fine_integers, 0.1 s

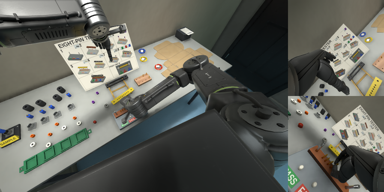R 398 -37 862, 10 -3 -99, 94 34 8, 0, tips 14 31 90, 16 44 91, 5 38 52, -8 36 47, -18 35 43. L 567 -46 1121, 0 0 -100, -100 0 0, 81, tips 13 10 103, 18 -89 104, 3 -90 105, -11 -90 102, -24 -88 86. Base. Camera 116 -28 1434, 47 -21 -86, -40 -92 0
39818,-3742,86187,17492,24940,498,0,1440,3077,9037,1591,4406,9092,542,3794,5248,-843,3599,4693,-1834,3510,4263,56656,-4623,112054,22221,-22195,-43,8060,1266,1035,10330,1774,-8908,10424,333,-8958,10523,-1054,-9007,10212,-2367,-8791,8572,0,0,0

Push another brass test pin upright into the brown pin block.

39824,-3747,85823,17494,24940,498,0,1475,3515,8887,1677,3937,8770,541,3797,5241,-853,3621,4690,-1803,3511,4252,56663,-4620,112046,22225,-22200,-32,8060,1266,1035,10330,1774,-8908,10424,333,-8958,10523,-1054,-9007,10211,-2367,-8791,8572,5,-2,0
